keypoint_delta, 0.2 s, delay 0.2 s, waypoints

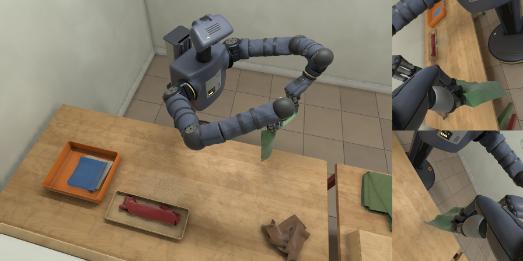R 294 852 542, 23 95 -21, -9 24 97, 0, tips 14 43 125, 21 53 126, 4 52 127, -13 47 122, -28 49 109. L 427 867 698, 26 95 -18, 95 -23 20, 0, tips 15 -35 126, 23 -49 125, 3 -50 127, -12 -45 120, -28 -49 109. Base. Camera 1219, -1 85 53, 100 1 0

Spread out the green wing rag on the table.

R486503514516493490515495489t503521492i500487496m501493497r500501500l500501500 L487508515512491485512494487t501481494i497511496m502506497r500500500l500500500 B500500500
